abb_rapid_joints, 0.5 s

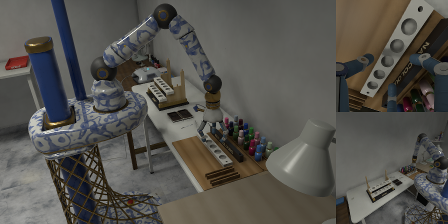R joints 14 50 -20 105 30 31 -54, 454 -226 69, 0 0 -100, 100 0 0, 72, tips 0 -44 147, 38 22 147, -38 22 146. Torso joints 580. Base. Camera -36 -1220 778, 25 85 -46, 94 -32 -9
MoveAbsJ [14.4,49.6,-19.8,104.9,30.4,31.0,-54.1], vmax, fine, tool0;
g_MoveTo 71.7;
Set_thumb [0.0,-44.5,146.9];
Set_index [37.6,21.8,146.6];
Set_middle [-37.5,22.2,146.3];
Set_torso [579.8];
Set_base [0.0,0.0,0.0];

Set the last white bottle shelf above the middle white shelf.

MoveAbsJ [16.0,51.6,-19.2,103.7,31.8,30.0,-56.2], vmax, fine, tool0;
g_MoveTo 71.9;
Set_thumb [0.0,-44.3,146.8];
Set_index [37.6,22.4,146.7];
Set_middle [-37.7,22.6,146.5];
